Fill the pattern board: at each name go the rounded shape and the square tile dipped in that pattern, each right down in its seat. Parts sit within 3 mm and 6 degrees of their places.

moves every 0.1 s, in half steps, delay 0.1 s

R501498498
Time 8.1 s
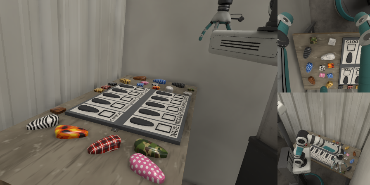C517 R612496522500600500403500474158t500410647i585472647m553573647r447573647l415472647e619378437

R501500498t500504500i496501500m498497500r502497500l504501500
R499502497500498500500t500507500i493502500m496494500r504494500l507502500
R499504497t500510500i491503500m494492500r506492500l509503500
R498504496500496500500t500510500i490503500m494491500r506491500l510503500
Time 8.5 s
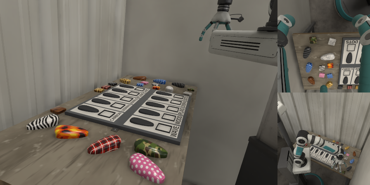C517 R611497522500600500404500474153t500415647i580474647m550568647r450568647l420474647e619378437

R495508497500496500500t500509500i490503500m494491500r506491500l510503500
R492514497500494500500t500506500i490504500m494491500r506491500l510504500
R492520497500492500500t500505500i490504500m493491500r507491500l510504500
R491520496502492501500t500505500i490504500m493491500r507491500l510504500
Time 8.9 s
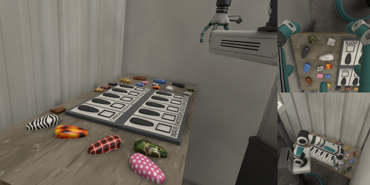C517 R610499522500600500405500470129t500426647i568478647m542558647r458558647l432478647e618378439

R488524497502490501500t500507500i490503500m493491500r507491500l510503500
R486530496500488500500t500508500i489503500m493491500r507491500l511503500
R485534497500488500500t500508500i489503500m493491500r507491500l511503500
R482536498500486500500t500508500i489503500m493491500r507491500l511503500
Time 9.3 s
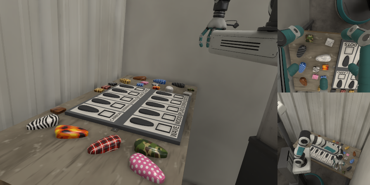C517 R607506522500600500407500463106t500434647i556482647m534547647r466547647l444482647e617380442

R482540495500486500500t500509500i489504500m493490500r507490500l511504500
R482540495502486501500t500509500i489504500m493490500r507490500l511504500
R482542495502484501500t500509500i489504500m493490500r507490500l511504500
R482544495500484500500t500509500i495502500m497495500r503495500l505502500
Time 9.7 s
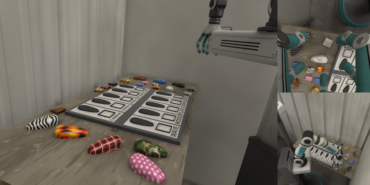C517 R602514521500600500412500453081t500445647i544486647m526536647r474536647l456486647e615382447

R481546497500486500500t500510500i494502500m497496500r503496500l506502500
R481546497500486500500t500511500
R481546497502484501500t500502499i497501499m498497499r502497499l503501499
R482548495501484503500t500508498i488504496m493490496r507490496l512504496
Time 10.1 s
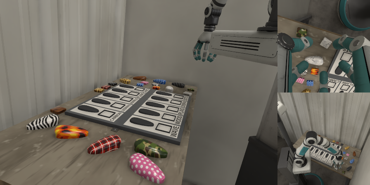C517 R597525521501600500418500443064t500457647i537488647m523531647r477531647l463488647e612386454

R482548495499484502500t500503500i499500500m500500499r500500499l501500500
R481546497500484500500t500503499i497501499m499498499r501498499l503501499
R481546497502486501500t500507498i493502498m496495498r504495498l507502498
R481546497502486501500t500501501i504499501m502503502r498503502l496499501
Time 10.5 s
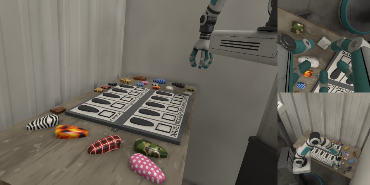C517 R592537520500600500426500433054t500461645i532490645m520527645r480527645l468490645e608392462

R481544497500486500500t500500501
R482542495500486500500m504506502r496506502
R483542496500486500500
R486540496502488501500
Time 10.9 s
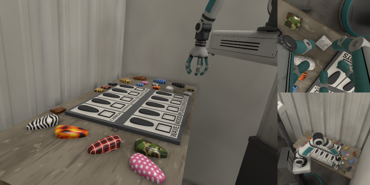C517 R588546520500600499433500426059t500462646i536489647m522530647r478530647l464489647e605396467

R488536497502490501500
R488534497502490501500
R489532498500490500500
R492530497500492500500
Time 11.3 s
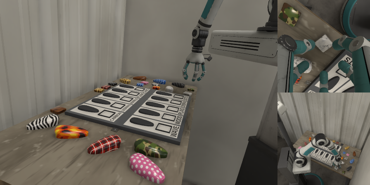C517 R585554519500600500439500421060t500461646i536488647m522531647r478531647l463488647e601402472

R494526498500494500500
R497524498500496500500
R498518499502496501500
R499514497
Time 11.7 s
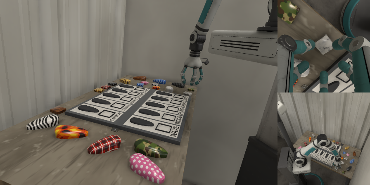C517 R583560519500600500443500418060t500461646i536488647m522531647r478531647l463488647e599407475

R501510498
R501508498
R501504498
hold
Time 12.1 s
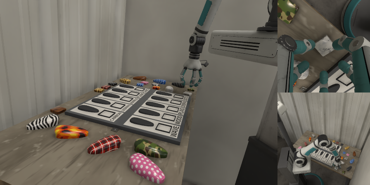C517 R583562519500600500443500418060t500461646i536488647m522531647r478531647l463488647e598408476

R503500499
hold
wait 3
R504496498
hold
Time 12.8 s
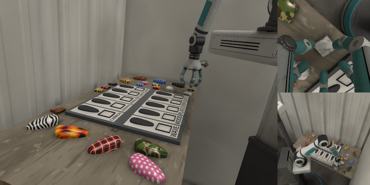C517 R583563519500600500443500418060t500461646i536488647m522531647r478531647l463488647e598408477

R504496498
hold
hold
R501504496
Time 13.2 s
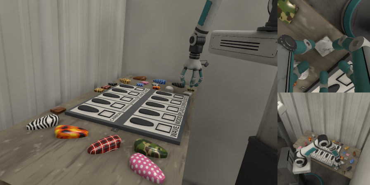C517 R583562519500600500443500418060t500461646i536488647m522531647r478531647l463488647e598408476

R500512493
R498524492
R498536492500502500500
R499544494
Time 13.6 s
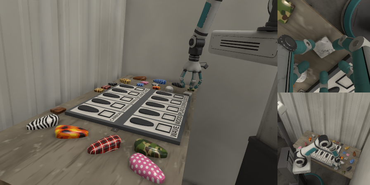C517 R583566518500600500443500418060t500461646i536488647m522531647r478531647l463488647e597410478

R501548498
R503540499
R504530498
R502514497
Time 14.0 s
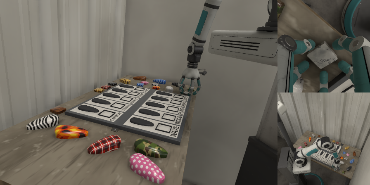C517 R583576518500600500442500418060t500461646i537488647m522531647r478531647l463488647e595419483

hold
hold
R502498501500498500500t500501500i498500500m499499500r501499500l502500500
Rt500505500i495501500m497496500r503496500l505501500
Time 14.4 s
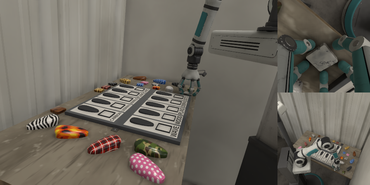C517 R583577518500600500443500418060t500461646i537488647m522531646r478531646l463488647e595419483

R503498499500498500500t500508500i492502500m495493500r505493500l508502500
Rt500511500i490503500m494491500r506491500l510503500
Rt500502499i496501499m498497499r502497499l504501499
R501498498t500503499i495502498m497496498r503496498l505502498
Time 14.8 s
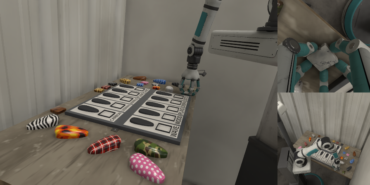C517 R583577518500600500444500417047t500469647i529490647m518525647r482525647l471490647e595419483

Rt500503498l503501498
Ri497501498
Ri497501499m498497499r501497499
R503496499
R503486499
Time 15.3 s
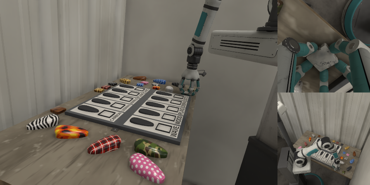C517 R582577518500600500444500417046t500468646i529491646m518525646r482525646l471490646e595419483

R499474497
R489464491500506500500
R475460483499512502500
R456466473499518502500
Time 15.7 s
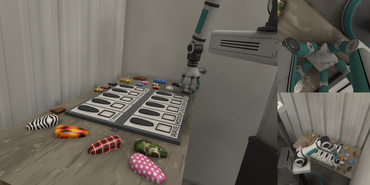C517 R581572517500600500442500418046t500468646i529491646m518525646r482525646l471490646e595415481

R437480461500526500500
R416490449500536500500
R400496441500542500500m499496499
R394498436500544500500
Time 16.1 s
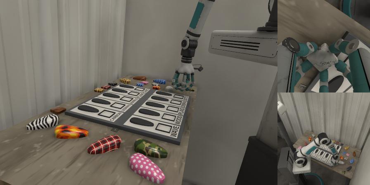C517 R565567508500600500425500434046t500468646i529491646m518525646r482525646l471490646e583411472

R390498434499546502500
R391498432499548502500
R392498435499548502500
R390498434499548502500
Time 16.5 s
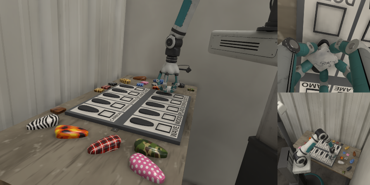C517 R544568496501600500409501459046t500468646i529491646m518525646r482525646l471490646e572412464

R390498434499546502500
R390498434502546501500
R392498435502546501500
R396498436499546502500
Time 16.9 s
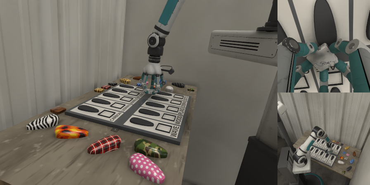C517 R519568482501600500400501493046t500468646i529491646m518525646r482525646l471490646e560415453

R402498442499544502500
R418504450499536502500
R436508459499528502500
R457508474499520502500
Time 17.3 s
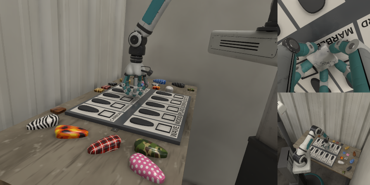C517 R496569468501600500404501526046t500468646i529491646m518525646r482525646l471490646e549423443

R475508483499512502500
R489504491
hold
hold
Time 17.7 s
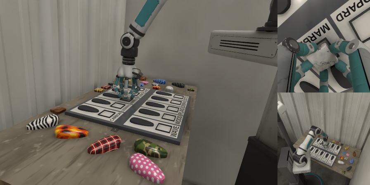C517 R491570465501600500406501534046t500468646i529491646m518525646r482525646l471490646e547425442

hold
R504500501
R504504501
R503506499
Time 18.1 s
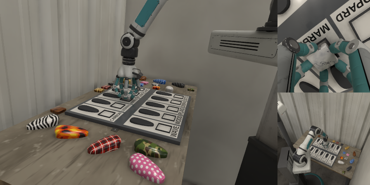C517 R491571465500600499406500534046t500468646i529491646m518525646r482525646l471490646e547425442

R503506499
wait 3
Rt500502499i499500499m500498499r500498499l501500499
R501500498t500499500i499500500m500499500r500499500l501500500
R501498498i501500500m500501500r500501500l499500500
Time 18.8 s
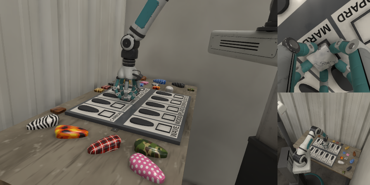C517 R491572465500600499406500534046t500468646i529490646m518525646r482525646l471490646e547427442

Ri501500500m501501500r499501500l499500500
R504496498t500499500i501500500m501502500r499502500l499500500
R504494498i502500500l498500500
R503484499t500495500i505498500m504504500r497504500l495498500
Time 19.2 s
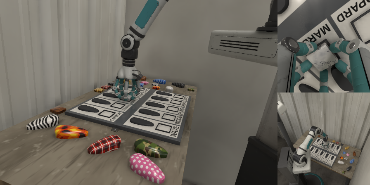C517 R491572465500600499406500534049t500466647i530490646m519526646r482526646l470490646e547426442

R503474502i506498500m504505500r497504500l494498500
R509464511r497504500
R519462525
R529468546502498501500
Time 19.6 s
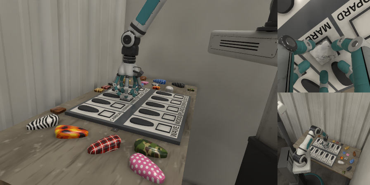C517 R492566467500600500406500533059t500462647i535488646m522531646r479530646l465488646e550421443

R543480565
R554490584500498500500
R563496597500498500500
R567498605500498500500
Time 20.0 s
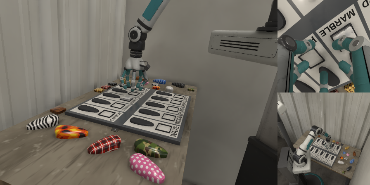C517 R500563480500600500405500532061t500462647i536488646m523531646r478531646l464488646e554419449

R569498609500496500500
R571498610
R569498609501498498500
R569498609503498499500
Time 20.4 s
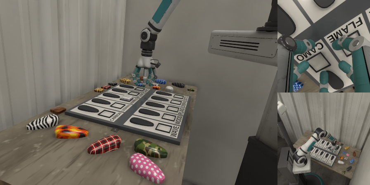C517 R517563506500600499405500530061t500462647i536488646m523531646r478531646l464488646e565421465

R569498606503498499500
R562498594501498498500
R554502582500498500500
R540510563502498501500
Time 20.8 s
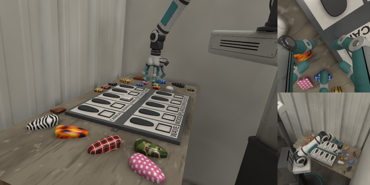C517 R529563526500600499404500529061t500462647i536488646m523531646r478531646l464488646e571424473

R530520544
R518520524
R509516508
R502508501
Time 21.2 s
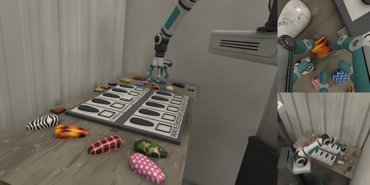C517 R535567537500600500404500528061t500462647i536488646m523531646r478531646l464488646e575430479

hold
hold
hold
R504508498
R504520498
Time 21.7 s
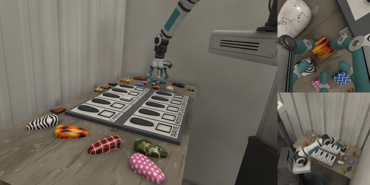C517 R535568537500600500404500528061t500462647i536488646m523531646r478531646l464488646e575431479

R504524498500498500500
R503522499
R503518499
R504516498
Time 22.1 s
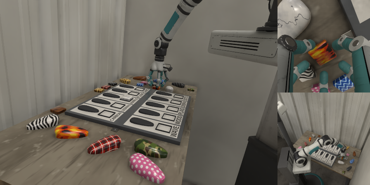C517 R536573537500600500404500527061t500462647i536488646m523531646r478531646l464488646e574435480

R504512498
R501508498
hold
hold
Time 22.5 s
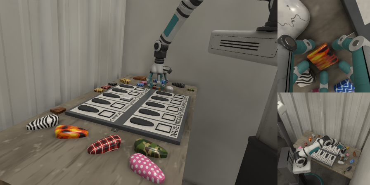C517 R536576537500600500404500527061t500462647i536488646m523531646r478531646l464488646e574437481

hold
Rt500503500i497501500m498498500r501498500l502501500
R503498499t500507500i494502500m496495500r503495500l506502500
Rt500510500i491503500m494492500r505492500l509503500
hold
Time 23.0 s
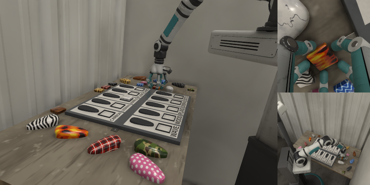C517 R536576537500600500404500527054t500466647i533489646m521529646r479528646l467489646e574437481

Rt500504499i495502499m497496499r503496499l505502499
Rt500503498i497501498m498497498r502497498l503501498
R502492497
R501482498
R497470493l502501499
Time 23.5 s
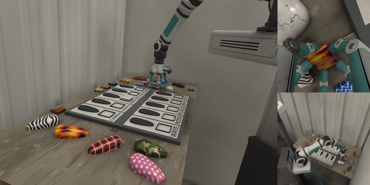C517 R536576537500600500404500527047t500469646i529491646m518526646r482526646l471491646e574437481

R492460483
R479462467500502500500
R466472451
R452484432500502500500
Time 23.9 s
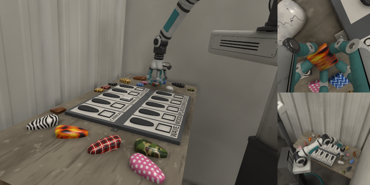C517 R532569532500600500404500528047t500469646i529491646m518526646r482526646l471491646e572429476

R441492415500504500500
R433496405
R430498400499504502500
R430496400499504502500
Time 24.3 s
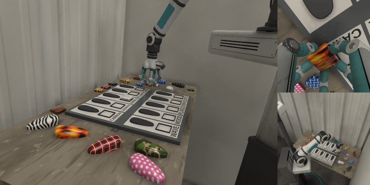C517 R520567516500600500404500530047t500469646i529491646m518526646r482526646l471491646e565426469

R432498404500504500500
R441502415
R453506430497502501500
R467508449
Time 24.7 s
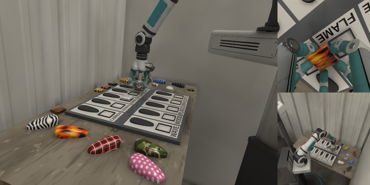C517 R504568494500600501405500532047t500469646i529491646m518526646r482526646l471491646e555425456

R481508468
R489506483
hold
R501498498
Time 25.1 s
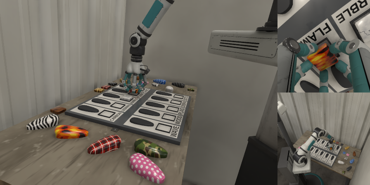C517 R500570488500600500406500533047t500469646i529491646m518526646r482526646l471491646e553427454

hold
Rm499497499r501497499l502500500
R503500499502502501500
R503504499502504501500
R504508498
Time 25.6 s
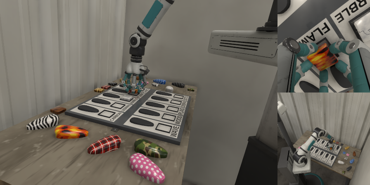C517 R500571489500600500406500534047t500469646i529491646m518526646r481526646l471490646e553427454

R504508498
R503504499
R503500499
hold
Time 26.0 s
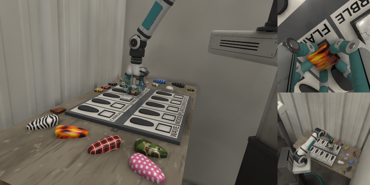C517 R500572489500600500406500534047t500469646i529491646m518526646r481526646l471490646e553428455

hold
Ri499500500m500497499
R501500498t500501500m500499500r500499500l501500500
Rt500499500i501500500m500501500r500501500l499500500
R503498499r499501500
R503496499t500499500m501501500l499500500
R503494499t500499500i501500500m501502500r499502500l499499500
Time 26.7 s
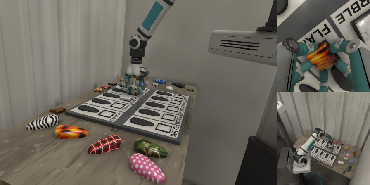C517 R500572489500600500406500534049t500467647i530490646m519526646r481526646l470490646e553428455

R503484499t500497500i503499500m502503500r498503500l497499500
R504474501t500495500i505498500m503504500r497504500l494498500
R509464511500502500500i505498501r498503501
R518460527t500497500i504499501m502502501r498502501
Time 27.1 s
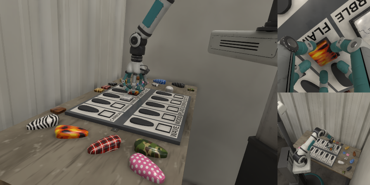C517 R500569489500600500406500534056t500464647i533489646m521529646r479529646l467489646e553426454

R530468549500502500500i503499501
R540482570500504500500
R550492591
R558496604500504500500
